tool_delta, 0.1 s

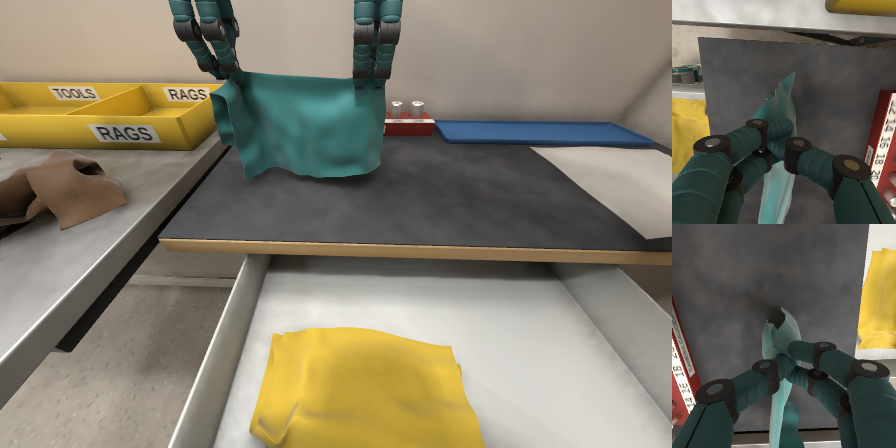R 39 55 313, 1 100 0, -4 0 -100, 0, tips 0 0 143, 12 11 144, -12 8 145. L -133 54 328, 1 100 -1, 3 1 100, 0, tips 0 -5 138, 12 -1 141, -12 0 147. Base. Head 2 44. Camera 1046, 0 69 72, 100 0 0

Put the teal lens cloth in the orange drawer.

R502504500t500525482i500482491m500477488 L498495500500500501500t500485490i500512494m500525484 B500500500 E500500
